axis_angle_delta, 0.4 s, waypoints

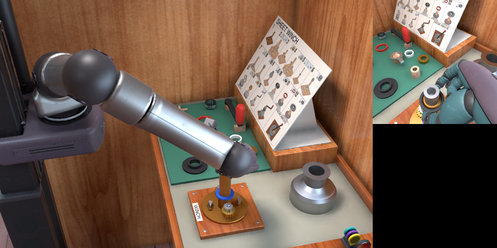R 458 -155 175, -29 50 -81, 87 50 0, 23, tips 14 21 125, 14 72 125, 6 45 62, -10 42 56, -22 42 51. Base. Camera 206 -1041 954, 14 81 -57, 98 -19 -3

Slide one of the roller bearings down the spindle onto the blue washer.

position: -0.1 0.0 -6.3; rotation: -0.22 -0.97 0.10 0.6; gripper: 0.8; thumb: 0.2 1.4 -0.3; index: 0.2 -1.4 -0.3; middle: 0.0 -0.1 0.1; ring: 0.0 0.0 0.0; little: 0.0 0.0 0.0
base: 0.0 0.0 0.0
